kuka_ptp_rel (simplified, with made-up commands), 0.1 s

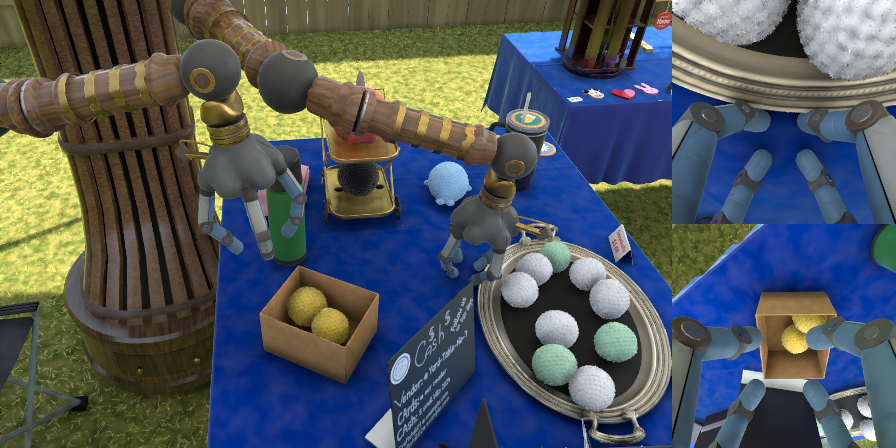R joints -11 88 -72 61 75 -94 -24, 727 291 233, 13 14 -98, -8 99 14, 65, tips 0 -42 179, 42 0 178, 0 42 178, -42 0 179. L joints 13 89 106 56 -99 -84 122, 675 708 21, -8 -12 -99, 98 18 -10, 44, tips 0 32 179, 32 0 179, 0 -32 178, -32 0 179. Torso joints 169. Camera 1453 243 844, -75 18 -63, 24 97 0

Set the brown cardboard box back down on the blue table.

R: GRIP(64.6)
L: PTP_REL {A1 -0.03, A2 0.00, A3 -0.01, A4 -0.02, A5 0.01, A6 -0.01, A7 0.05}
L: GRIP(49.8)
L: SET_thumb({thumb_x 0.0, thumb_y 1.0, thumb_z 0.1})
